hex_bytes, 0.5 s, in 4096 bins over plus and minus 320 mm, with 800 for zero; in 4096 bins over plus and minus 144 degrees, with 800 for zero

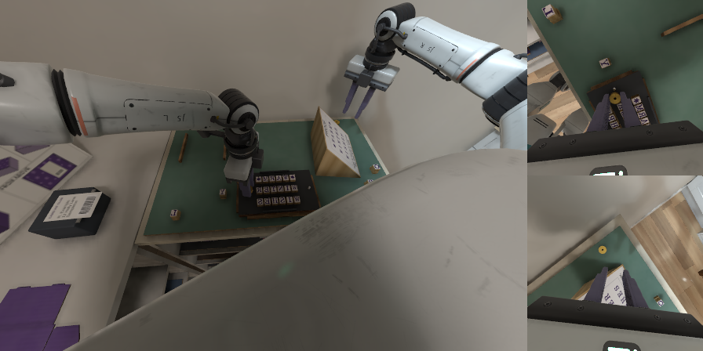R 321 390 554, 6 99 10, 76 2 -65, 35. L -46 448 267, 0 100 0, 19 0 98, 25. Base. Head -28 55. Camera 513, 0 82 57, 100 0 0

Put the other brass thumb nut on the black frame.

8E86FF9748008107ABB947FD7FF800800800800E1C800800800800800
